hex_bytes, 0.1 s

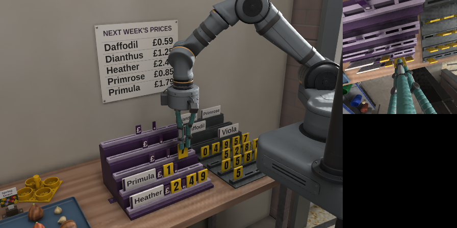R 31 465 931, 0 100 0, 48 0 88, 11. Base. Camera 623, -1 36 93, 100 2 0

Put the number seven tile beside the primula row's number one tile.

7FF8008FF800800800FFF800800800
